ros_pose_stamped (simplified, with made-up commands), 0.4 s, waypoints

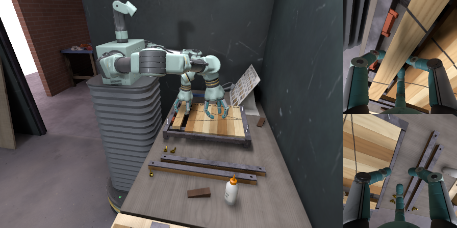R 582 -217 218, 24 1 -97, -15 -99 -5, 44, tips 0 -30 147, 25 15 146, -26 15 146. L 380 -5 104, -6 0 -100, 52 85 -3, 39, tips 0 22 144, 37 -20 147, -17 -6 143. Base. Camera 555 -1047 663, -21 85 -48, 97 23 -3
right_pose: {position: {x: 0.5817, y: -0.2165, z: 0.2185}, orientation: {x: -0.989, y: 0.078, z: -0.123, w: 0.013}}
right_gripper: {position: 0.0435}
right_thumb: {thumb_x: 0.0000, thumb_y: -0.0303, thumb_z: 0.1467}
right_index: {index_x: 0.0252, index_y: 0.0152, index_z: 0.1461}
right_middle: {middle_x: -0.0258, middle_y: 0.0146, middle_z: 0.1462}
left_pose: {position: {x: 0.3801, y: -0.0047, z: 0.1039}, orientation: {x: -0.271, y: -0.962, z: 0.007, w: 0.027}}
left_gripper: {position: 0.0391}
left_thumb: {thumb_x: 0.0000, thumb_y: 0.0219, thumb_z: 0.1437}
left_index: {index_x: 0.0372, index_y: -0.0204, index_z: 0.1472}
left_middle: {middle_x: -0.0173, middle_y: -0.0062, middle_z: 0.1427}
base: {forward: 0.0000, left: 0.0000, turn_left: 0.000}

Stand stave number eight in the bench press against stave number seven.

right_pose: {position: {x: 0.5810, y: -0.2175, z: 0.2190}, orientation: {x: -0.989, y: 0.076, z: -0.122, w: 0.014}}
right_gripper: {position: 0.0430}
right_thumb: {thumb_x: 0.0000, thumb_y: -0.0302, thumb_z: 0.1463}
right_index: {index_x: 0.0255, index_y: 0.0152, index_z: 0.1462}
right_middle: {middle_x: -0.0259, middle_y: 0.0146, middle_z: 0.1462}
left_pose: {position: {x: 0.3804, y: -0.0036, z: 0.0921}, orientation: {x: -0.273, y: -0.962, z: 0.008, w: 0.026}}
left_gripper: {position: 0.0247}
left_thumb: {thumb_x: 0.0000, thumb_y: 0.0162, thumb_z: 0.1415}
left_index: {index_x: 0.0089, index_y: -0.0034, index_z: 0.1372}
left_middle: {middle_x: -0.0041, middle_y: -0.0116, middle_z: 0.1385}
base: {forward: -0.0004, left: -0.0006, turn_left: 0.000}
